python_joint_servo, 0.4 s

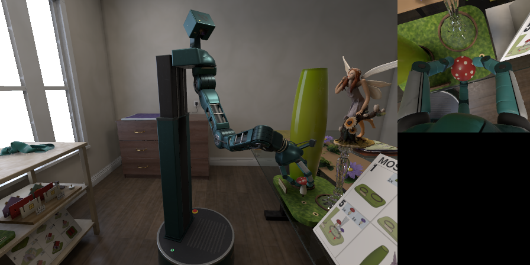R joints 47 36 78 62 -98 81, 558 -294 110, 53 0 -85, -43 -86 -27, 35, tips 0 -31 152, 25 14 152, -15 9 152. Torso joints 597. Base. Camera 415 -1021 458, -34 91 -24, 94 34 -2
arm.servo_j([0.829, 0.622, 1.358, 1.089, -1.711, 1.417])
arm.gripper.move(0.035)
arm.move_thumb(0.000, -0.031, 0.152)
arm.move_index(0.025, 0.014, 0.152)
arm.move_middle(-0.015, 0.009, 0.152)
torso.move(0.597)
base.move(0.000, 0.000, 0.000)

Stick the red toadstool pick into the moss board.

arm.servo_j([0.816, 0.618, 1.310, 1.076, -1.671, 1.372])
arm.gripper.move(0.020)
arm.move_thumb(0.000, -0.022, 0.149)
arm.move_index(0.015, 0.006, 0.148)
arm.move_middle(-0.006, 0.002, 0.147)
